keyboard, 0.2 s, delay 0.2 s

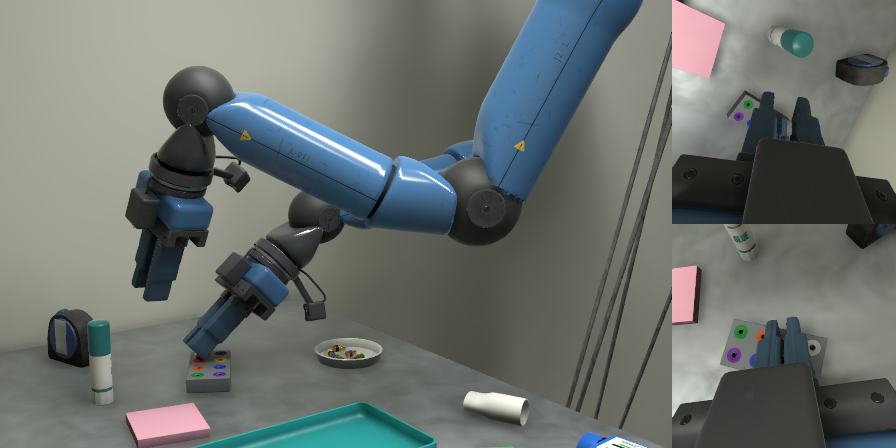R -173 349 1056, -66 67 -34, -46 0 89, 7. L -213 251 978, -30 93 19, -57 -33 75, 20. Camera 390, 0 18 98, 100 0 0

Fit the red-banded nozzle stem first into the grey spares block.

R> d1 w1 z15
